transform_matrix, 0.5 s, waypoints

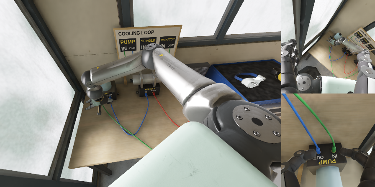R 624 -98 958, 38 -9 -92, 39 92 8, 46, tips 0 -33 129, 23 101 131, 0 31 130, -23 99 132. L 186 229 1621, 77 -18 -61, 8 -92 38, 126, tips 0 76 145, 23 -74 147, 0 -74 147, -23 -74 147. Base. Head -36 49. Camera 115 -45 1568, 53 -39 -75, -59 -81 0
right matrix: -0.836 0.395 0.380 0.624 0.393 0.916 -0.087 -0.098 -0.382 0.076 -0.921 0.958; gripper: 0.046; thumb: 0.000 -0.033 0.129; index: 0.023 0.101 0.131; middle: 0.000 0.031 0.130; ring: -0.023 0.099 0.132
left matrix: 0.637 0.081 0.767 0.186 0.338 -0.923 -0.183 0.229 0.693 0.376 -0.615 1.621; gripper: 0.126; thumb: 0.000 0.076 0.145; index: 0.023 -0.074 0.147; middle: 0.000 -0.074 0.147; ring: -0.023 -0.074 0.147
base: 0.000 0.000 0.000
head: -0.628 0.849

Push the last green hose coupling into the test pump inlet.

right matrix: -0.838 0.398 0.373 0.595 0.394 0.915 -0.091 -0.095 -0.377 0.071 -0.923 0.981; thumb: 0.000 -0.034 0.129; index: 0.023 0.103 0.129; ring: -0.023 0.103 0.129
left matrix: 0.636 0.081 0.767 0.186 0.338 -0.923 -0.183 0.229 0.694 0.375 -0.615 1.621
